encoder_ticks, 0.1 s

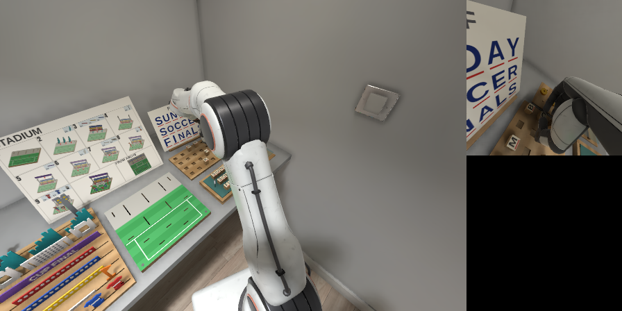R joints -4 31 87 -61 67 74, 728 -71 26, -1 0 -100, 40 -92 0, 5, tips 24 48 154, 26 85 157, 8 62 105, -14 57 94, -30 56 85. Torso joints 370. Camera 18 125 637, 66 -27 -70, -38 -92 0
2002,2396,3034,1357,2813,2890,5,24,48,154,26,85,157,8,62,105,-14,57,94,-30,56,85,370

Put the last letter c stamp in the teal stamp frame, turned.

2002,2396,3034,1357,2812,2890,4,24,49,154,25,84,157,8,62,105,-14,57,94,-30,56,85,370
